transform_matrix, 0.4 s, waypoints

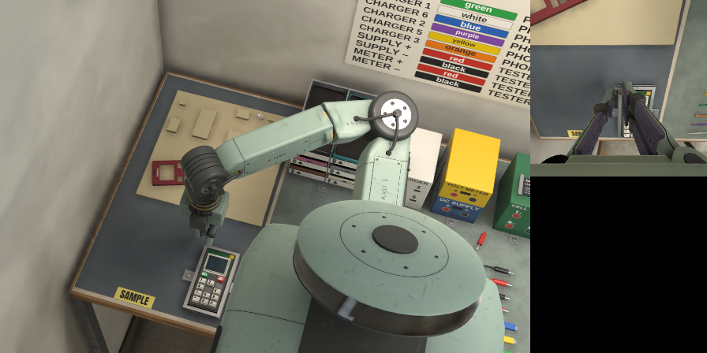R 361 321 71, 1 1 -100, -1 -100 -1, 13. Base. Camera -330 93 1525, 50 9 -86, 26 -96 5
matrix: 1.000 -0.009 0.009 0.361 -0.009 -1.000 0.006 0.321 0.009 -0.006 -1.000 0.071; gripper: 0.013
base: 0.000 0.000 0.000

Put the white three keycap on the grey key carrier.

matrix: 1.000 -0.012 0.001 0.281 -0.012 -1.000 0.000 0.274 0.001 0.000 -1.000 0.062; gripper: 0.010
